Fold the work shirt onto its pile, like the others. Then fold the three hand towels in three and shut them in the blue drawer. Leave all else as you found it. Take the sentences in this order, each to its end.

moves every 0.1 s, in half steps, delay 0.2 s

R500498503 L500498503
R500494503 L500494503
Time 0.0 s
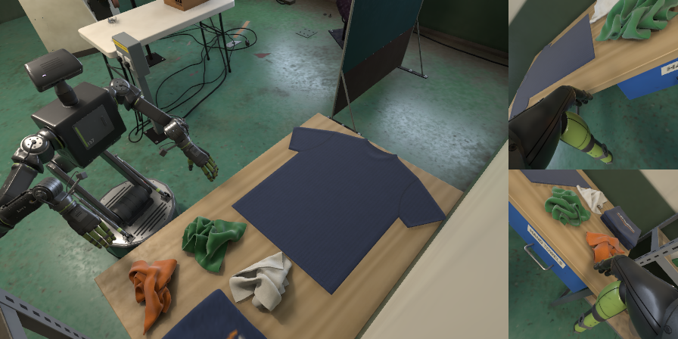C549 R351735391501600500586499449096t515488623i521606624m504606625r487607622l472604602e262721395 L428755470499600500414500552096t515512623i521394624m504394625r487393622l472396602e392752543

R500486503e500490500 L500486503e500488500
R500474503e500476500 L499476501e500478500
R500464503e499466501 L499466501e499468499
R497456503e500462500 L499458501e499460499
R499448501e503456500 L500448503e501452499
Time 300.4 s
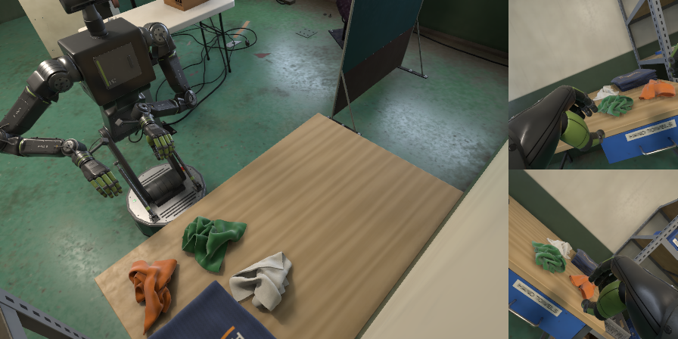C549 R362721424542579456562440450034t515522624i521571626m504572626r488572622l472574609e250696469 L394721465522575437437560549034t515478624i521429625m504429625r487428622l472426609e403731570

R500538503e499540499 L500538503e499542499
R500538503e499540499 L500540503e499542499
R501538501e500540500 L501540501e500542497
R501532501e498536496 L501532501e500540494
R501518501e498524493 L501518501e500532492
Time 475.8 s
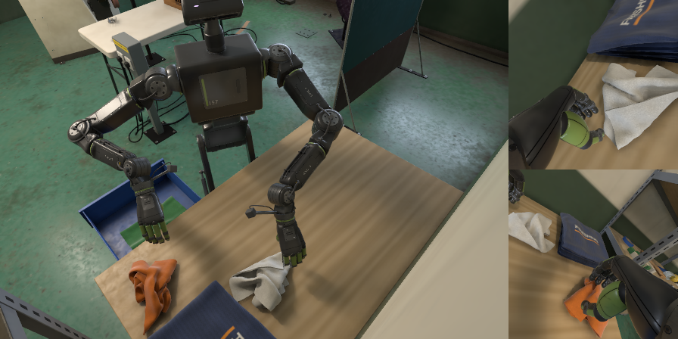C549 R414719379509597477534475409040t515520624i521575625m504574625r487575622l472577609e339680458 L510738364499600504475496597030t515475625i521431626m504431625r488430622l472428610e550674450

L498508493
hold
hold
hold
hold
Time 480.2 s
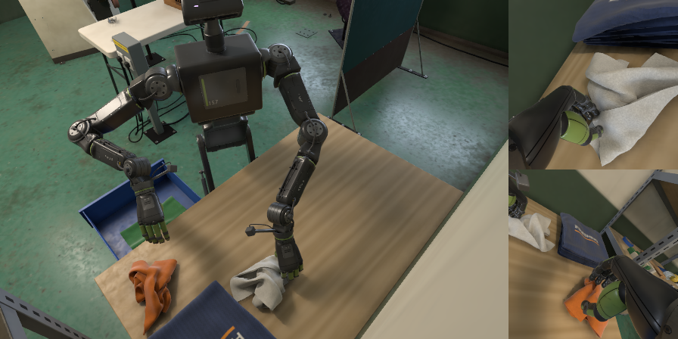C549 R414718379509597477534475409040t515520624i521575625m504574625r487575622l472577609e340681458 L508753360497600507476492597017t515469625i521438626m504437626r488438622l472437610e538681447

Lt500492499i500509499m500506500r500505500l501506500
Li500509499m500505500r500505500l501506500
L501502502t500498499i499503498m500506499r500505500l500506499
Li499502498m500507499r500505500l500505499
Lm500507499r500505500
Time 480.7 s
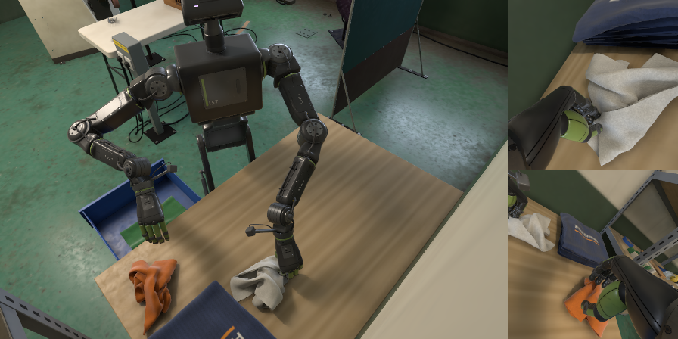C549 R414719379509597477534475409040t515520624i521575625m504574625r487575622l472577609e340681458 L508753360497600507476492597007t515466626i522444627m504444626r488445622l472446610e538681447

Lm500506499r500505500
L501500504t501490498i500504499m500502499
Lt502477492i499511496m501505496
Lt504466485i499517493m501508495
Lt504464482i498519491m501510494
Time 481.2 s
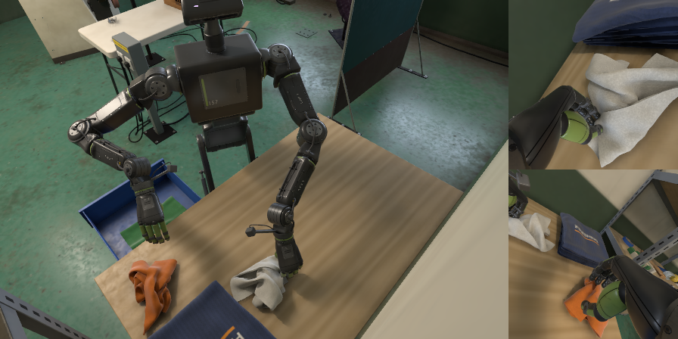C549 R414719379509597477534475409040t515520624i521575625m504574625r487575622l472577609e340681458 L508753360497600508476492597006t515468625i521445626m504449626r488453622l472451609e537681446

Li498518492
Lt503466484
Li495516493
Lm501512494
Lt503466483i496518492
Lt504466483
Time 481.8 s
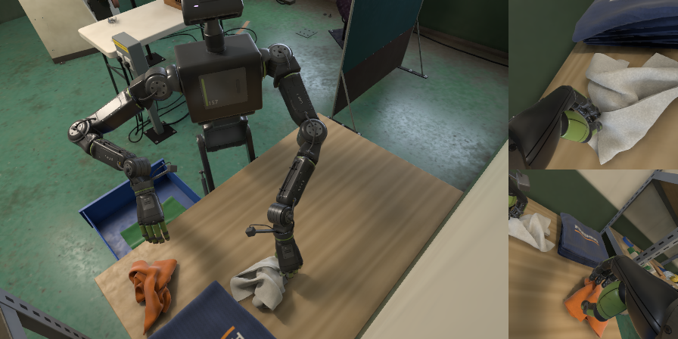C549 R414718379509597477534475409040t515520624i521575625m504574625r487575622l472577609e340681458 L508753360497600508476492597000t516463624i522447625m504447626r488453622l472451609e537681447

hold
L499496504
L499490504
L501484504
L502478507
L502474509m500513494
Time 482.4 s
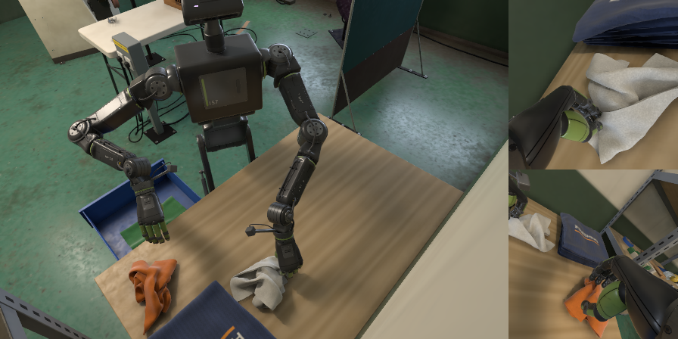C549 R414719379509597477534475409040t515520624i521575625m504574625r487575622l472577609e340681458 L508753360498600508476492597000t517463624i525448625m505447626r488453622l472451609e538680447

L502474509
L503476511
L505478514
L505482512t503465483
L506486510
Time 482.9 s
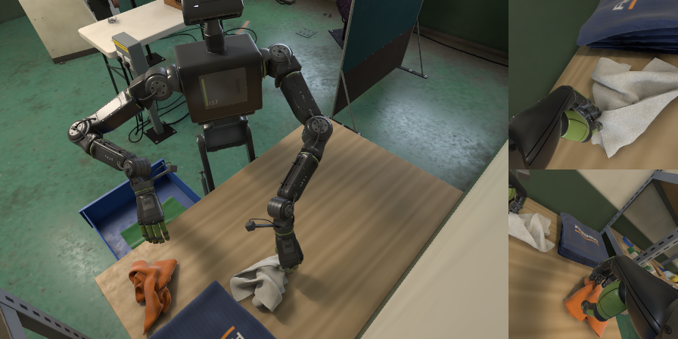C549 R414718379509597477534475409040t515520624i521575625m504574625r487575622l472577609e339681458 L509747362498600508475492597000t517463624i525448626m504448626r488453622l472451609e542678447

hold
hold
hold
R512498503500498500500 L504496509500498500500
R522498502500496500500 L509494519498496499500
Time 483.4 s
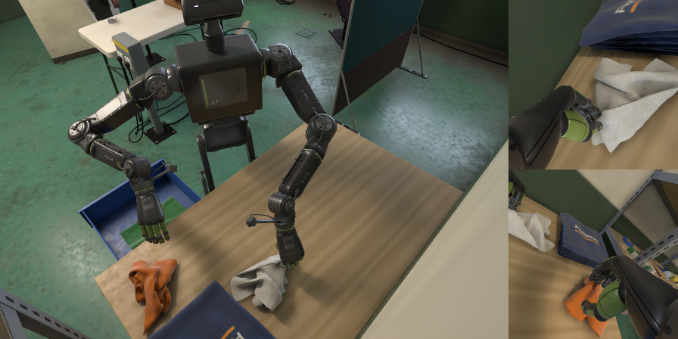C549 R414719379509597477534475409040t515520624i521575625m504574625r487575622l472577609e339681458 L509745363498600508476492597000t517463625i525448626m504447627r488453622l472451609e545677448

R532498503502492501500 L515492527496494499500
R541498501501490502500 L518492534496492501500
R548500500501490502500 L519490538498490501500e535494518
R549502501502488501500 L520490541498490501500e536492520
R549502501502488501500 L520490541496490501500
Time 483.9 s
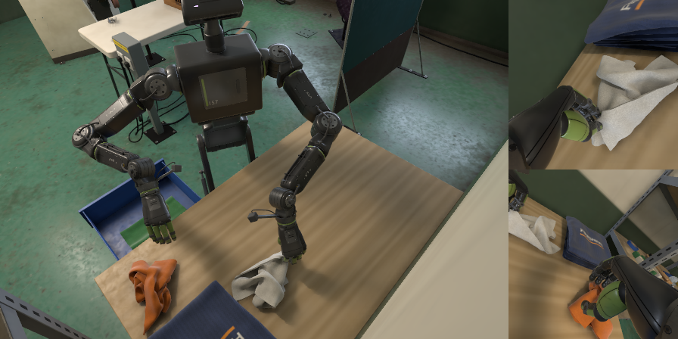C549 R421719379509597478539476411040t515520624i521575625m504574625r487575622l472577609e343685455 L512744368497600505471494596000t517463625i525448626m504447627r488453622l472451609e551677451

R549500501502488501500 L520492543496490501500
R549502501502488501500 L519492545496490501500
R548502499502488501500 L519494545496490501500
R548502499502488501500 L519496545498490501500
R548502499501490502500 L517496544498490501500
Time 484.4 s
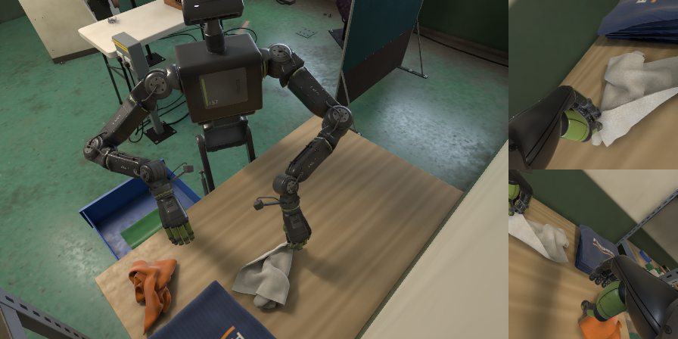C549 R434720379511598482549479415040t515520624i521575625m504574625r487575622l472577609e352692448 L517742378496600501462498593000t517463625i525448626m504447627r488453622l472451609e561676458

R546504498502490501500 L517496544496492501500
R546504498502490501500 L517498546494492498500
R546504498502490501500 L516498548494490498500e524498525
R544504498502490501500 L514498547494490498500
R542506497504490501500 L514498547494492498500
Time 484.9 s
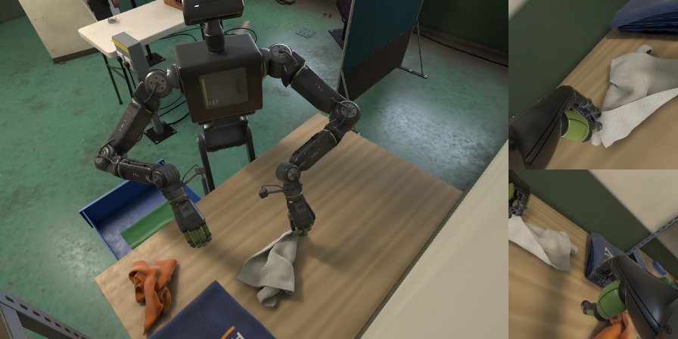C549 R447721377511598485557481420040t515520624i521575625m504574625r487575622l472577609e362697441 L522741390496600496455502589000t516463625i525448626m504447627r488453622l472451609e569678466

R543504495504490499500 L514498549494492498500
R545506496504492499500 L514498549496490501500
R545506496502492501500 L512498549496490501500
R543508495502490501500 L511498551494492498500
R540508496502490499500 L511498553494492498500
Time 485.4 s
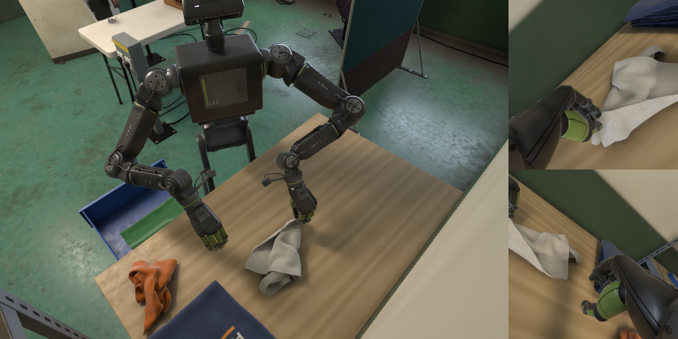C549 R459723376512599490564484425040t515520624i521575625m504574625r487575622l472577609e372699435 L526741402497599490447507584000t516462625i525448626m504447627r488453622l472451609e575679474

R540508496502490499500 L511498553494492498500e515500527
R541508495504490501500 L511498551494490498500
R537510493504492501500 L510498548494490498500
R533508494502494501500 L506500545496492499500
R526506497502494501500 L505498536496494499500
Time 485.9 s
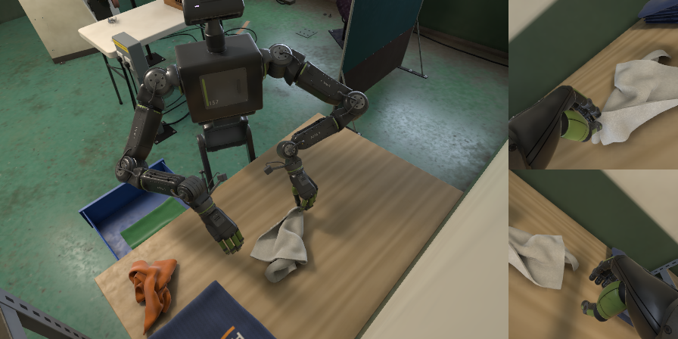C549 R470726374512599494571487431040t515520624i521575625m504574625r487575622l472577609e382700431 L529741415499599484440512579000t516462625i525448626m504447627r488453622l472451609e579680482

R519502499 L503498528
R508500500501498498500 L502498517
R502500501 L500498506500498500500
L498498501
hold
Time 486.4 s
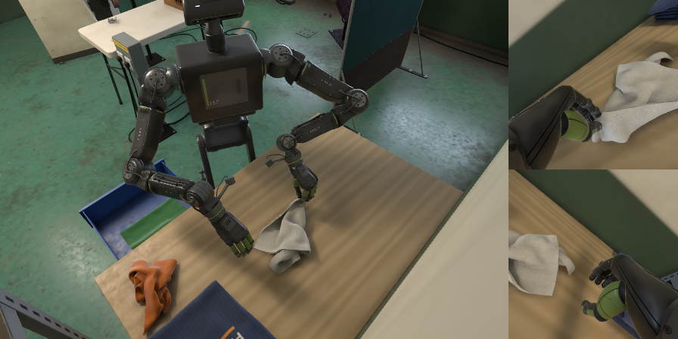C549 R477728373512599496574488434040t515520624i521575625m504574625r487575622l472577609e388700428 L531741423501598481437515576000t516462624i525448626m504447627r488453622l472451609e581681487

hold
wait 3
R496498501 L496498501
hold
hold
hold
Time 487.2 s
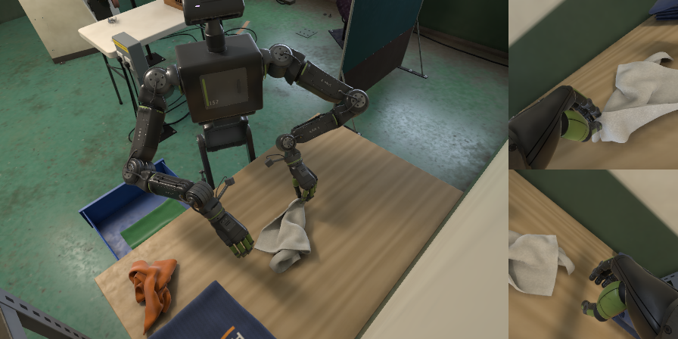C549 R476728373513599496574488434040t515520624i521575625m504574625r487575622l472577609e388700428 L530741423501598482436515576000t516462624i525448626m504447627r488453622l472451609e581681487

R507502506499496502500
R515508512499494502500
R522514518501492502500
R527520522503490505500
R531524523503486505500
R532526521503486505500
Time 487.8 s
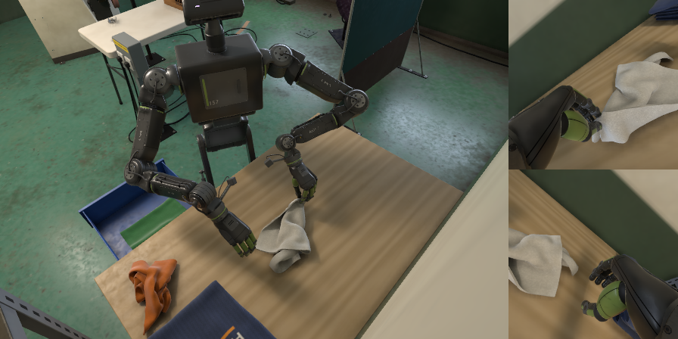C549 R479730375511599497577489437040t515520624i521575625m504574625r487575622l472577609e390701428 L530741423501598482436515576000t516462624i525448626m504447627r488453622l472451609e581681487

R530530520503486505500
R526532519501486504500
R522534518501486504500
R522534516503488505500
R521536516503488505500
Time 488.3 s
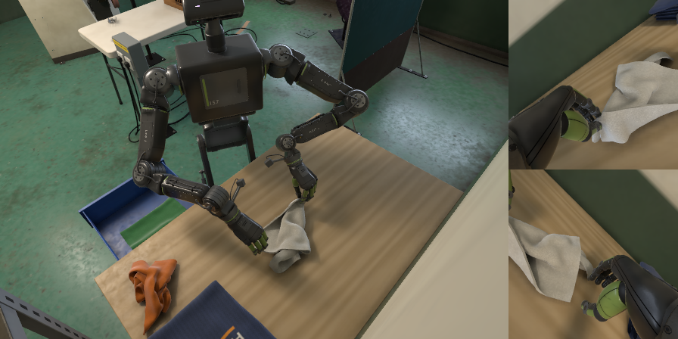C549 R487738380506600500585495447040t515520624i521575625m504574625r487575622l472577609e397702428 L530741423501598482436515576000t516462624i525448626m504447627r488453622l472451609e581681487

R517540515501490502500
R509540511501492502500
R506538508501494502500
R501530502
R498522501500498500500
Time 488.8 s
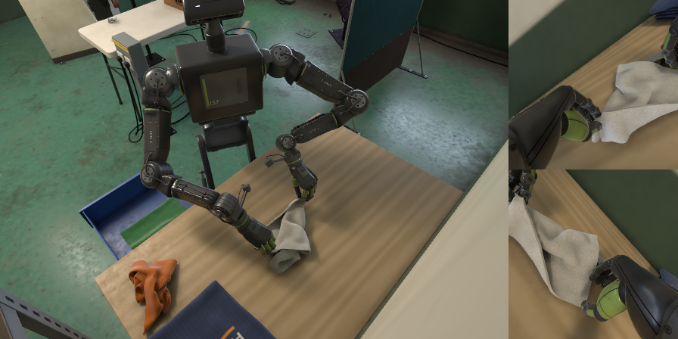C549 R493749384502600503590499456040t515520624i521575625m504574625r487575622l472577609e403704429 L531741423501598482436515576000t516462624i525448626m504447627r488453622l472451609e581681487

R498510501
hold
hold
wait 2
R498500501
R498502501
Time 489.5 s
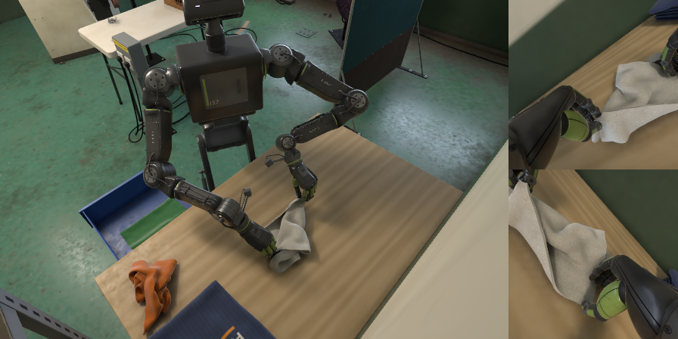C549 R493755384501600504591500458040t515520624i521575625m504574625r487575622l472577609e404705430 L530741423501598482436515576000t516462624i525447626m504447627r488453622l472451609e581681487

R498504501
R498504501
R498506501
R498508501
Rm500501501
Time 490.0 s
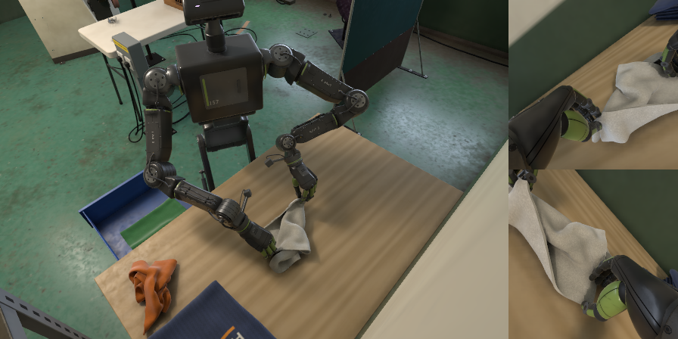C549 R493755384502600503591500458040t515520624i521575625m504574625r487575622l472577609e404705430 L530741423501598481436515576000t516462624i525447626m504447627r488453622l472451609e581681487

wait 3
Rt500504501i500496501m500496501r500495500l500494500
Rt500505500
Ri500496500m500496500r500495500l500494500
Rt500506500i500493500m500495500r500494500l500495500
Ri500493500m500495500r500494500l500495500
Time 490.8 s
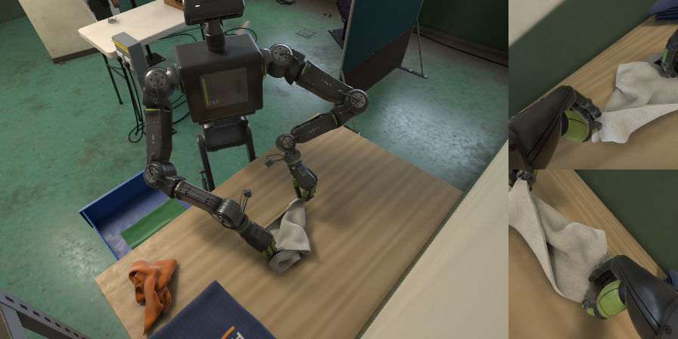C549 R493755384502600503591499458034t515522625i521571626m504571625r487570622l472572609e404706430 L531741423501598482436515576000t516462624i525447626m504447627r488453622l472451609e581681487

Rt500504500r500494500l501495500
Rt500505499i500493499m500496500r500494500l501495500
Rt500505499i500492499m500496500r500494500l500495500
Rt500505500m500496500r500494500l500496500
Ri500495500m500496501r500494500l500496500
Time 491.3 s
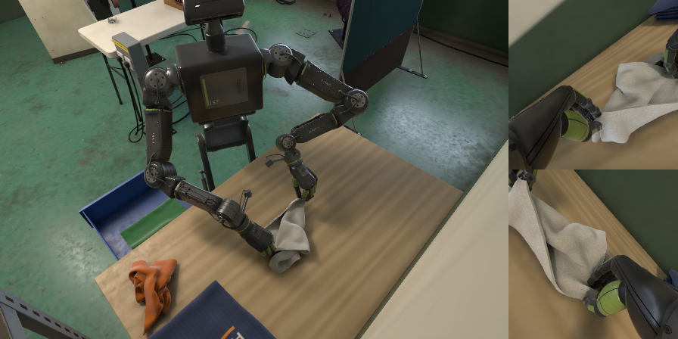C549 R493756384502600503591499458020t515529624i521563626m504564625r487562622l473564609e404706430 L530741423501598481436515576000t516462624i525447626m504447627r488453622l472451609e581681487

R495508503t500503500i500495500m500496500r500494500l500496500
Rt500504500i500495500m500496501r500494500l500496500
R493508504t500505500i500494500m500496501r500494500l500496500
Rt500505500i500494500m500496501r500494500l500495500
Rt500506500i500493499m500495500l500495500
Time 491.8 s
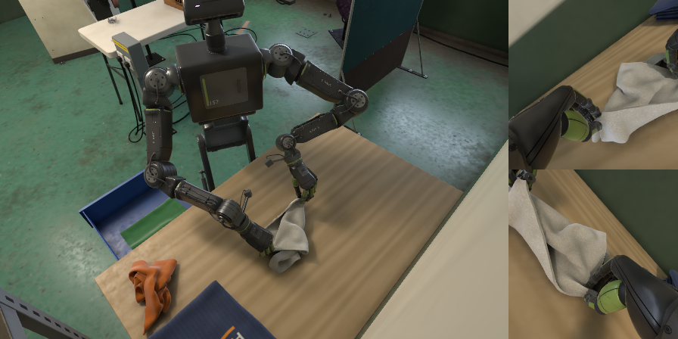C549 R494756384502600503591499458008t515533624i521556626m504558625r487552622l472558609e405706430 L531741423501598481436515576000t516462624i525447626m504447627r488453622l472451609e581681487

R493508502t500507500i500492498m500495500l500495500
Rt500508499i500496499m500495500l500495500
Rt500504499m500494500
Rt500513496i499493497m500497498
R493508502t502526490i498486494m500494496
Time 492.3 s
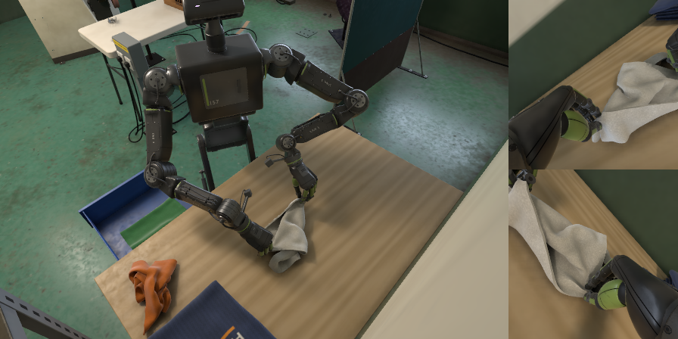C549 R494755384502600503591499458002t515535626i522553626m504553626r487547622l472550609e405705430 L531741423501598481436515576000t516462624i525447626m504447627r488453622l472451609e581681487

Rt504537483i497480491m500492495
Rt504539481i497478490m501490495
hold
hold
hold
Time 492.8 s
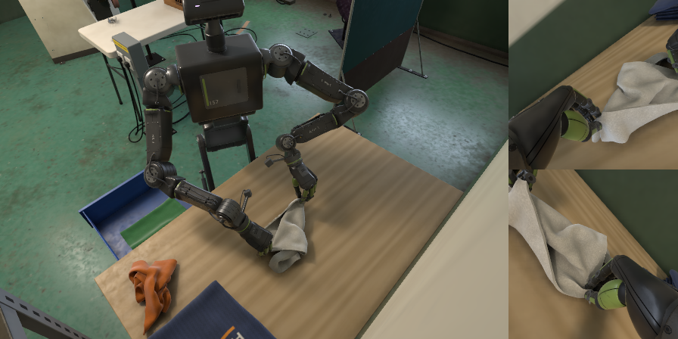C549 R493755384502600503591500458000t516538625i522552626m504551625r487547622l472549609e405705430 L530741423501598481436515576000t516462624i525447626m504447627r488453622l472451609e581681487

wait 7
R495506503
hold
hold
hold
R495508503
hold
hold
hold
R495498503500502500500 L498494499
R495486505 L499486498
R495472505499504498500 L497478497498502499500
R497458503497506495500 L496474499
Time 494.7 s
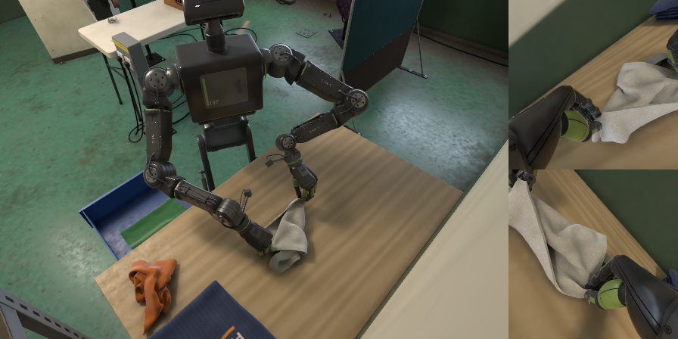C549 R493755384502600503590500457000t516539625i522553626m505551625r487547622l472549609e404705430 L531741423501598482436515576000t516462624i525447626m504447627r488453622l472451609e581681487

R495452503498508493500 L499472498497500497500
R493450502496510491500 L500470494495500496500e503484490
R494450500497510489500 L500470492495502496500
R490450497496512491500 L502470492495502495500
R488450497496512491500 L503470490496502493500
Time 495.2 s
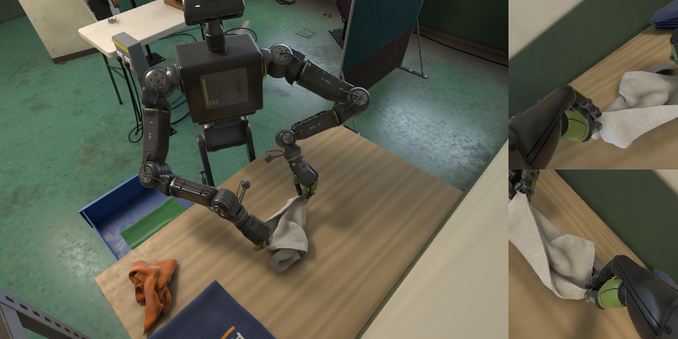C549 R492744384508600500587493451000t516539625i522553626m505551625r487547622l472549609e400705430 L531734421502598478437518576000t516462624i525447626m504447627r488453622l472451609e581679486

R488450497494512490500 L505470489495502495500
R486452496494512490500 L505470489495504495500
R487450494496512491500 L505470489493504494500
R487450494496512491500 L505468489493502494500
R487450494495514488500 L505466489495502495500
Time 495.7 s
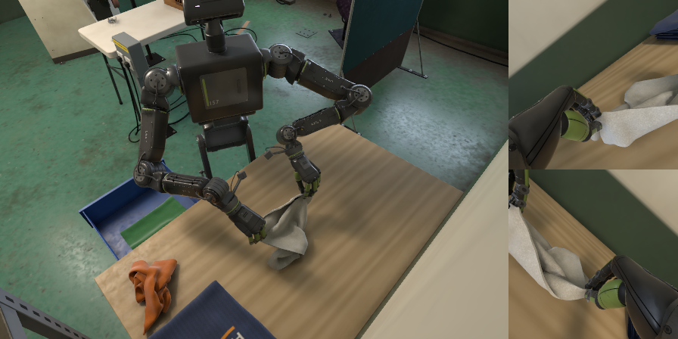C549 R490731383517598495580483442000t515539625i522553626m505551625r487547622l472549609e395705431 L532727418506596474441524577000t516462624i525447626m504446627r488453622l472451609e582676485

R488452497494514490500 L503464488495502495500
R488452499494512490500 L501462488493504496500
R488452499492512490500 L501462490491506495500
R486452498492514492500 L501460490489508495500e509478505
R487452501492514492500 L497456487489510495500
